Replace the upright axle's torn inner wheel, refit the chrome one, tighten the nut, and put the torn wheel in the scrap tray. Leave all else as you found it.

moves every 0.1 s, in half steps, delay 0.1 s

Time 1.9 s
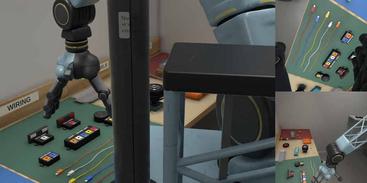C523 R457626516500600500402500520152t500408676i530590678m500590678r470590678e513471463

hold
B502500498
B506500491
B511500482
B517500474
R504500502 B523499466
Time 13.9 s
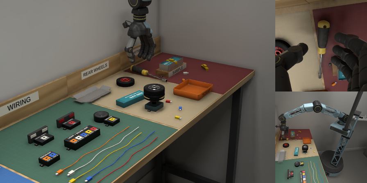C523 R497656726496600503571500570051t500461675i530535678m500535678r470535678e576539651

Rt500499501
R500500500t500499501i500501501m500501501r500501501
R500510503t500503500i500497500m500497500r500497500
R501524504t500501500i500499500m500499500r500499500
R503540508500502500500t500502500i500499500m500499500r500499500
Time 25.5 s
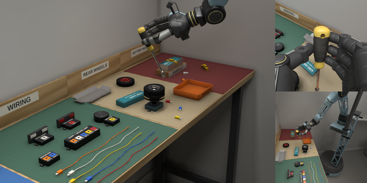C523 R505616659416549522518487598026t500473675i530521677m500522677r470518678e591484588

R491534580498538460500e496506501
R492534579497536461500e492510523
R493534576495534462500e491512546
R493532573493532466500e490514569
R494532568491530470500
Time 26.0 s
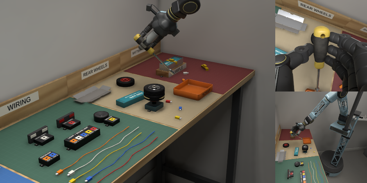C523 R504626680448575541542480589026t500473675i530521677m500522677r470518678e589486598

R495530562490526473500e492524589
R497532561489526474500e488534587
R495538562485526472500e483548593
R493542569480526472500
R492546572475524476500
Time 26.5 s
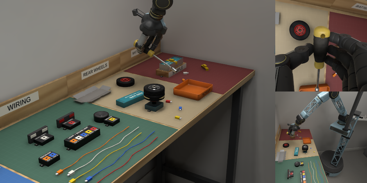C523 R503636697480589541558477578026t500473675i530521677m500522677r470518678e584498623

R494544571473522480500
R491542567474520484500
R489544567473516490500
R486550566472512495500
R486562566473508500500
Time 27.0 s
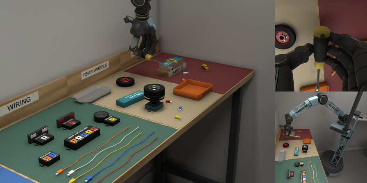C523 R500649715501598520569485571026t500473675i530521677m500522677r470518678e582523650

R485576565477506506500
R485580552483504510500
R492570530491502509500
R498552511
R497534500
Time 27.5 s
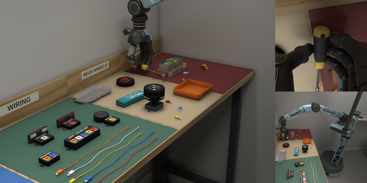C523 R497668728497600503572499569026t500473675i530521677m500522677r470518678e582548664

R500520500501500502500
R500508500
hold
hold
hold
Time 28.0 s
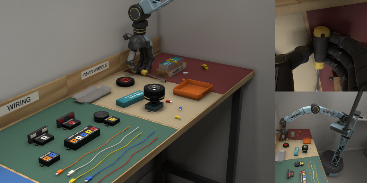C523 R497672728497600504572500569026t500473675i530521677m500522677r470518678e582549665

Rt500517494i500493498m500492498r500493498
Rt500503499i500499500m500498500r500499500
Rt500499500i500501500m500501500r500501500
hold
Rt500500499i500501500m500501500r500501500
Rt500499500m500501500r500501500
